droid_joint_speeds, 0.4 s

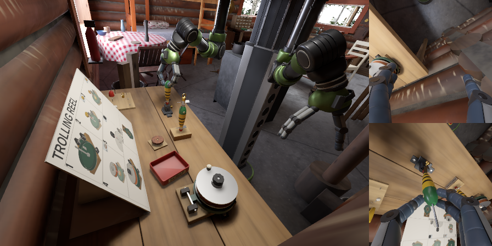R joints -22 -7 123 -29 -91 -96, 468 -88 1004, 26 32 -91, -52 84 15, 21, tips 0 -20 146, 12 20 147, -12 16 146. L joints 35 -11 133 -43 -106 -96, 308 471 1033, 20 17 -96, -66 75 -1, 126, tips 0 75 145, 12 -74 147, -12 -74 147. Torso joints 736. Base. Camera 826 556 1318, -48 -65 -59, -83 54 9

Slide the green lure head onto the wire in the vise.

[0.00, 0.00, 0.00, 0.00, 0.00, 0.00, 0.86, 0.000, -0.005, 0.002, 0.000, 0.010, 0.004, 0.000, 0.000, 0.000, 0.00, 0.00, 0.00, 0.00, 0.00, 0.00, 0.00, 0.000, 0.000, 0.000, 0.000, 0.000, 0.000, 0.000, 0.000, 0.000, 0.000, 0.000, 0.000, 0.000]
